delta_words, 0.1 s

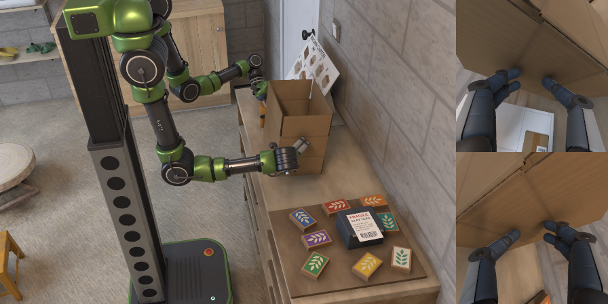R 183 1028 1318, 48 22 85, 51 -85 -7, 37, tips 0 -27 145, 12 27 147, -12 26 147. L 145 1026 1623, 64 19 -74, -49 85 -20, 34, tips 0 25 145, 12 -27 147, -12 -26 147. Base. Camera 1193, -5 61 79, 100 8 0

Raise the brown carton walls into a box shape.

R right 4 down 15 away 4 tipnear 1 cw 1 tipleft 8 open 3t500497501i500499500m500500500 L right 6 down 17 near 4 ccw 4 tipleft 8 open 5t500505501i500501500m500500500 B500500500
